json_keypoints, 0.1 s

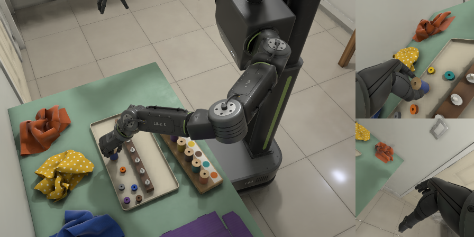R 494 -281 247, 0 0 -100, 100 0 0, 81, tips 13 -10 103, 18 89 104, 3 90 105, -11 90 102, -24 88 86. L 625 236 53, 0 0 -100, -100 8 0, 16, tips 13 -18 105, 13 -56 105, 6 -36 61, -8 -34 54, -18 -33 49. Base. Camera 594 910 1065, -18 -58 -79, -96 29 0
{"right": {"points": [494.4, -281.5, 367.5, 443.8, -281.5, 247.6, 544.4, -281.5, 247.3], "thumb": [12.5, -10.4, 103.3], "index": [17.8, 89.0, 104.3], "middle": [3.3, 89.6, 105.3], "ring": [-10.6, 89.9, 102.2], "little": [-23.7, 87.8, 85.8]}, "left": {"points": [625.3, 235.1, 172.7, 607.5, 237.1, 52.7, 642.9, 234.2, 52.6], "thumb": [12.8, -18.0, 104.6], "index": [12.7, -55.9, 105.5], "middle": [5.6, -36.3, 61.1], "ring": [-8.2, -33.5, 54.2], "little": [-17.7, -32.6, 49.0]}, "base": [0.0, 0.0, 0.000]}

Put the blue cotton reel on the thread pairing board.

{"right": {"points": [494.0, -281.3, 367.6, 443.5, -281.4, 247.7, 544.1, -281.4, 247.6]}, "left": {"points": [607.4, 226.4, 201.9, 597.0, 227.7, 81.9, 617.4, 226.0, 81.9], "thumb": [14.7, -37.2, 98.9], "index": [15.8, -38.3, 99.1], "middle": [5.5, -36.3, 58.2], "ring": [-8.2, -33.5, 51.8], "little": [-17.1, -32.5, 47.8]}, "base": [0.0, 0.1, 0.000]}
